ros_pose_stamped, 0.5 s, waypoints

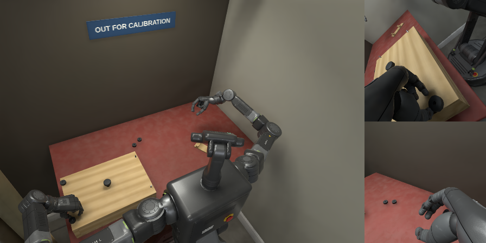R 522 -294 1092, -10 64 -76, 96 25 9, 22, tips 15 28 125, 24 66 125, 6 66 126, -10 41 66, -21 39 60. L 272 482 958, 2 0 -100, 0 100 0, 12, tips 11 -27 124, 16 -65 125, 6 -44 74, -10 -39 64, -22 -40 58. Base. Camera -318 369 2026, 59 -41 -69, -49 -87 9
right_pose: {position: {x: 0.5220, y: -0.2936, z: 1.0922}, orientation: {x: -0.561, y: -0.752, z: -0.242, w: 0.247}}
right_gripper: {position: 0.0223}
right_thumb: {thumb_x: 0.0150, thumb_y: 0.0285, thumb_z: 0.1248}
right_index: {index_x: 0.0241, index_y: 0.0656, index_z: 0.1255}
right_middle: {middle_x: 0.0064, middle_y: 0.0659, middle_z: 0.1256}
right_ring: {ring_x: -0.0099, ring_y: 0.0406, ring_z: 0.0660}
right_little: {little_x: -0.0214, little_y: 0.0392, little_z: 0.0598}
left_pose: {position: {x: 0.2720, y: 0.4817, z: 0.9585}, orientation: {x: 0.001, y: 1.000, z: 0.002, w: 0.009}}
left_gripper: {position: 0.0122}
left_thumb: {thumb_x: 0.0106, thumb_y: -0.0274, thumb_z: 0.1237}
left_index: {index_x: 0.0156, index_y: -0.0653, index_z: 0.1248}
left_middle: {middle_x: 0.0061, middle_y: -0.0439, middle_z: 0.0737}
left_ring: {ring_x: -0.0098, ring_y: -0.0394, ring_z: 0.0635}
left_little: {little_x: -0.0216, little_y: -0.0396, little_z: 0.0577}
base: {forward: 0.0000, left: 0.0000, turn_left: 0.000}

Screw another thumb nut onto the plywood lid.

right_pose: {position: {x: 0.5224, y: -0.2932, z: 1.0921}, orientation: {x: -0.561, y: -0.752, z: -0.242, w: 0.247}}
right_gripper: {position: 0.0222}
right_thumb: {thumb_x: 0.0149, thumb_y: 0.0281, thumb_z: 0.1239}
right_index: {index_x: 0.0241, index_y: 0.0655, index_z: 0.1255}
right_middle: {middle_x: 0.0065, middle_y: 0.0660, middle_z: 0.1250}
right_ring: {ring_x: -0.0099, ring_y: 0.0404, ring_z: 0.0654}
right_little: {little_x: -0.0208, little_y: 0.0394, little_z: 0.0590}
left_pose: {position: {x: 0.2703, y: 0.4827, z: 0.9565}, orientation: {x: -0.001, y: 1.000, z: 0.002, w: 0.009}}
left_gripper: {position: 0.0263}
left_thumb: {thumb_x: 0.0159, thumb_y: -0.0201, thumb_z: 0.1247}
left_index: {index_x: 0.0142, index_y: -0.0779, index_z: 0.1249}
left_middle: {middle_x: 0.0061, middle_y: -0.0441, middle_z: 0.0738}
left_ring: {ring_x: -0.0098, ring_y: -0.0396, ring_z: 0.0662}
left_little: {little_x: -0.0207, little_y: -0.0386, little_z: 0.0599}
base: {forward: 0.0003, left: 0.0000, turn_left: 0.000}
